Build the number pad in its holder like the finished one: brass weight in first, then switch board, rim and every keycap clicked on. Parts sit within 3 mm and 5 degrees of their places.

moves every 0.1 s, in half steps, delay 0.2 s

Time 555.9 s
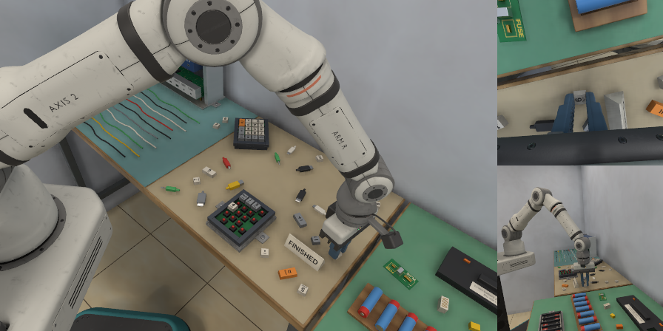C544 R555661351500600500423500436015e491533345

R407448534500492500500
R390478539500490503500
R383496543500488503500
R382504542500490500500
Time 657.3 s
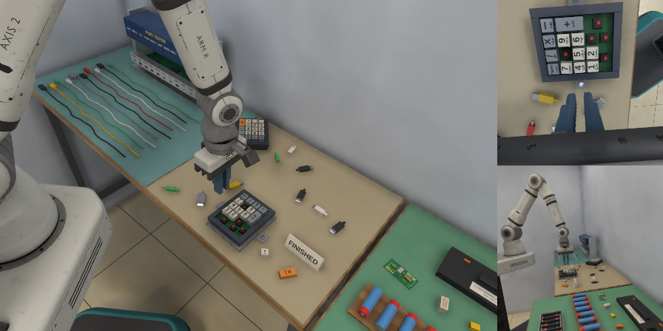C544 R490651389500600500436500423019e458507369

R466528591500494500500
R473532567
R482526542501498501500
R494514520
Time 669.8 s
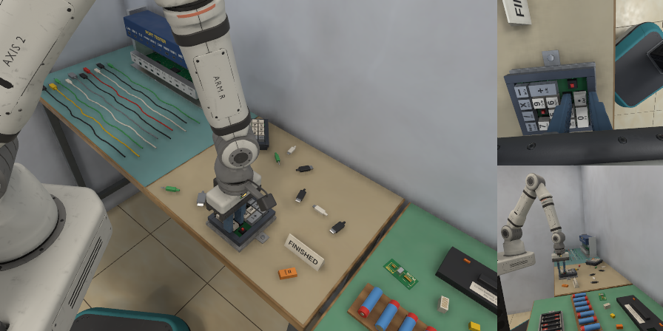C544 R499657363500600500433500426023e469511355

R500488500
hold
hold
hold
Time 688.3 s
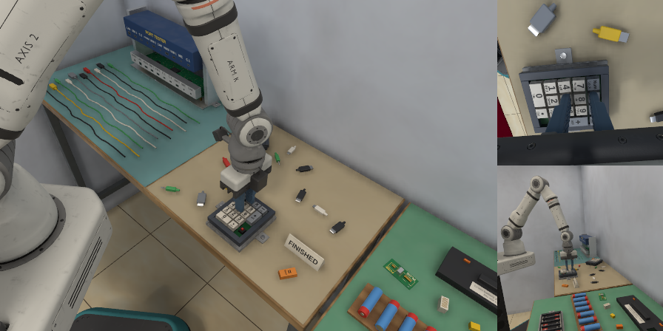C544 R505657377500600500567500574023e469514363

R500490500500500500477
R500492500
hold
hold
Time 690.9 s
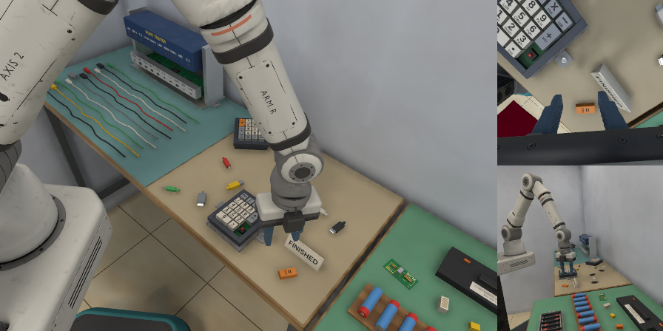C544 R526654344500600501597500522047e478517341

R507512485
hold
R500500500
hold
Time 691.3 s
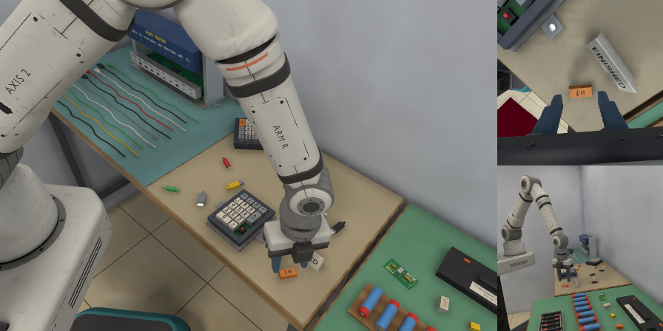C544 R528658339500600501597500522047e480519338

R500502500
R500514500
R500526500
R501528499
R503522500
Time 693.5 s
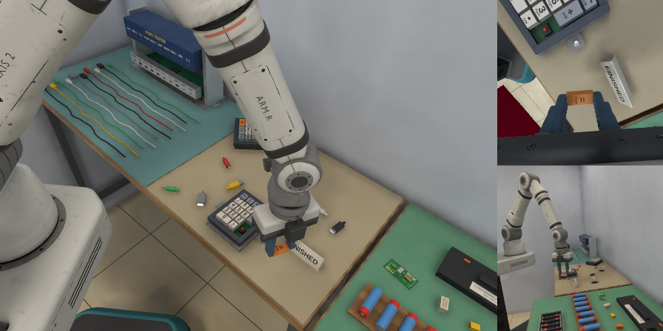C544 R517650350500600500584500554035e471511344

R445520553501466501500
R463522536501480501500
R480514517
R494504506
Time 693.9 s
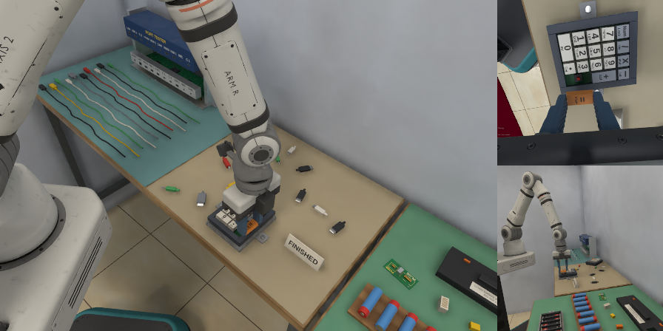C544 R505653361500600500567500574035e468510352

hold
hold
R500508500
R500516500
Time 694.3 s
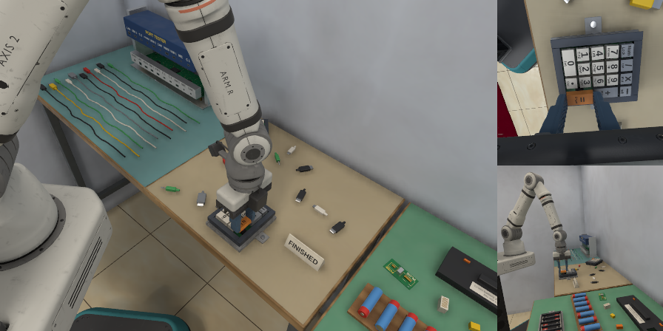C544 R504654362500600500567500574035e468510353

R500514500
R500508500
hold
R500502500500498500507
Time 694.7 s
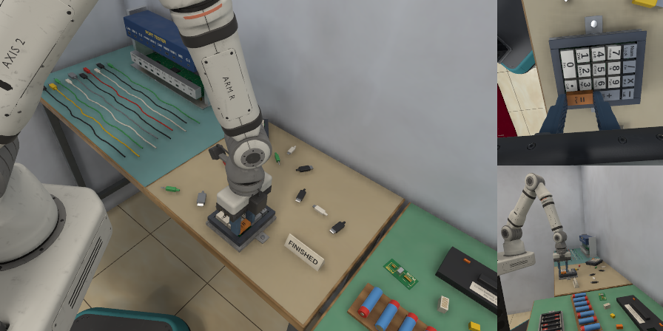C544 R504657362500600500567500574035e471512353

hold
R500500500500500500500
hold
hold
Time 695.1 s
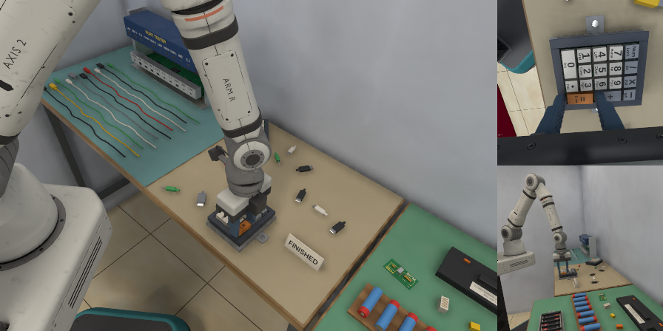C544 R504657362500600500567500575042e471512353

R500494500
R500490500500500500460
R500492500500500500460
R500498500500500500460
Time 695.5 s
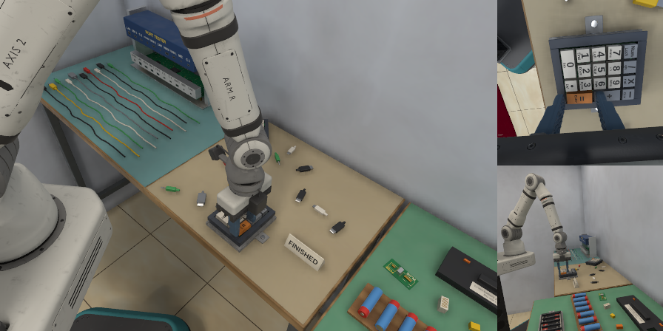C544 R504656362500600500567500574042e470511353

R500500500500500500464
hold
hold
hold
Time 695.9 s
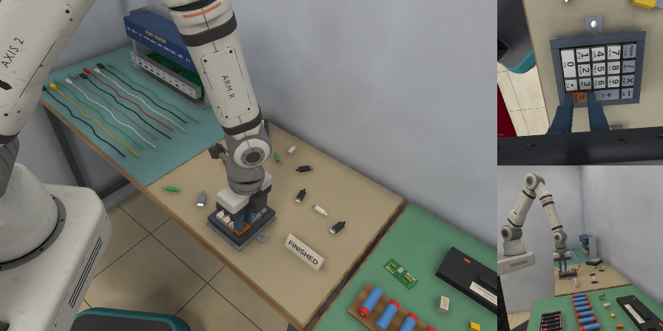C544 R504655362500600500567500574009e470511353

hold
hold
R500506500
R500514500
R501518499
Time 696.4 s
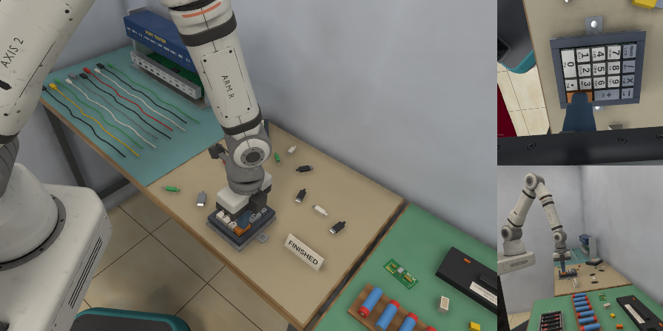C544 R504656362500600500567500574000e470511353

R500518500
hold
R500518500
hold
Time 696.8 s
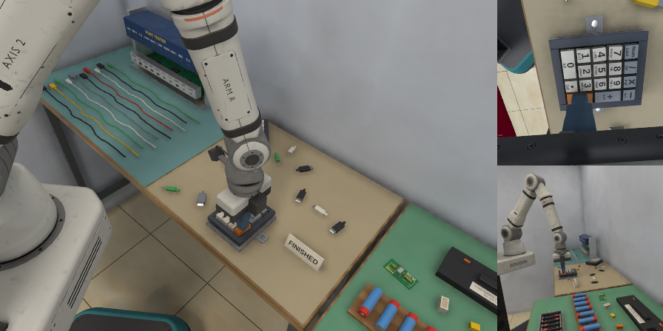C544 R504657362500600500567500574000e471512353

hold
R500508500
R500496500499500501540
R500480500
R500458500
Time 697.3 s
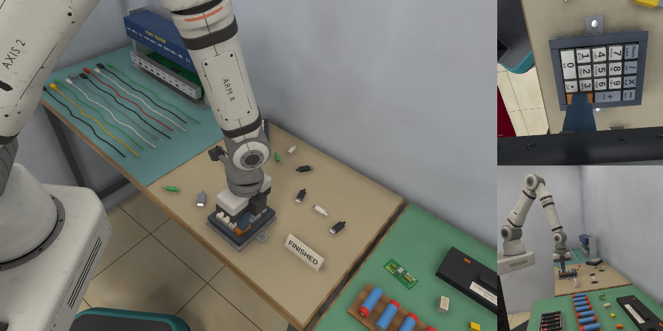C544 R504657362500600500567500574000e470512353

R494436497
R487424496
R473422492
R463428491
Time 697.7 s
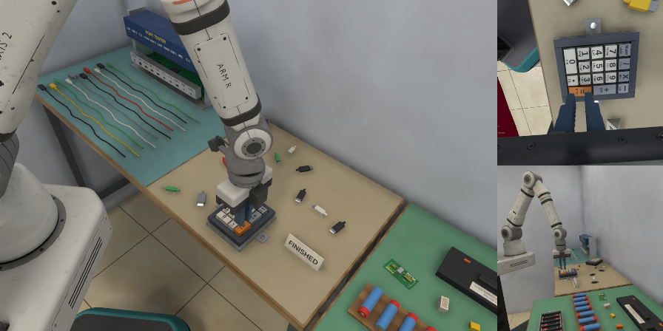C544 R504647361500600500567500574021e461504351

R465444492
R473464492
R486484497
R496496499
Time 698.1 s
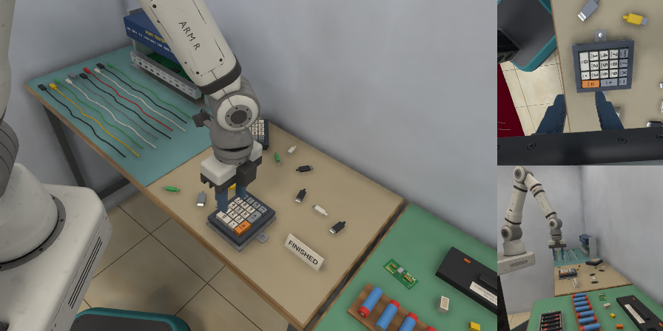C544 R496632359500600500567500574040e447496347

hold
hold
hold
hold
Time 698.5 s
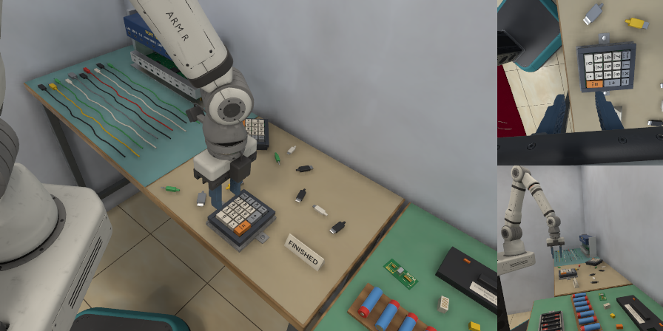C544 R495632359500600500567500574040e446495347

hold
hold
hold
hold
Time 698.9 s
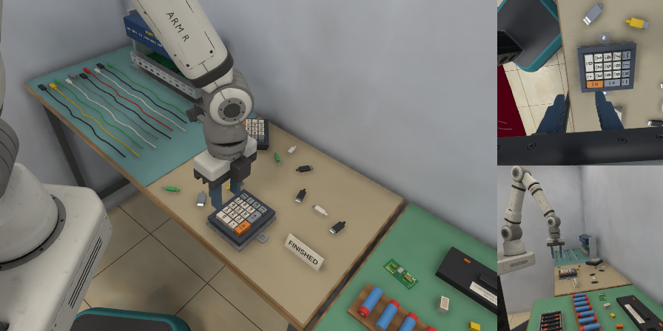C544 R496632359500600500567500574040e446496347

hold
hold
hold
hold
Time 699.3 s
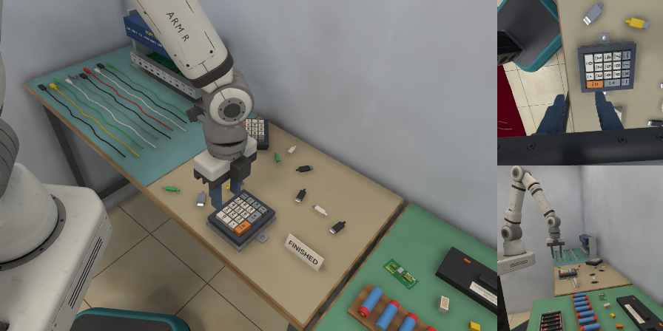C544 R496632359500600500567500574040e446496347

done
